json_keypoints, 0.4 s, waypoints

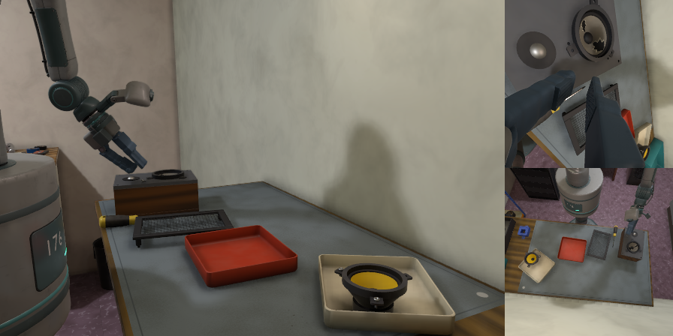R 261 456 948, 63 9 -77, 72 -45 53, 20. Base. Camera 365 -644 1140, 18 96 -19, 98 -19 -2
{"arm": {"points": [185.1, 444.6, 1040.6, 246.2, 464.9, 937.4, 275.3, 446.9, 958.9]}, "base": [0.0, 0.0, 0.000]}

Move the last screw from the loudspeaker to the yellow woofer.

{"arm": {"points": [162.4, 416.8, 1018.9, 246.0, 467.9, 946.6, 268.5, 438.7, 963.4]}, "base": [0.0, 0.2, 0.000]}
